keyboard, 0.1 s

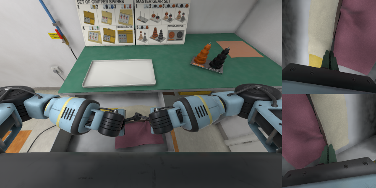R 68 512 191, 0 93 38, -1 -38 93, 2. L -97 510 179, 1 93 36, 1 36 -93, 2. Base. Head 0 54. Camera 1238, 0 81 58, 100 0 0

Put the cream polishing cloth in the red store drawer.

R> f2 s3 i1 z3 L> f2 s4 i1 z3
